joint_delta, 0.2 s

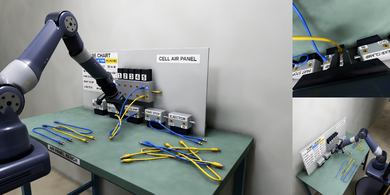R joints -10 51 79 -14 20 21, 670 93 76, 51 1 -86, -2 100 0, 12. Torso joints 548. Base. Camera -146 -756 390, 76 62 -20, 63 -77 -1

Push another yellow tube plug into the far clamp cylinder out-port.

R500502497500501501488 B500500500
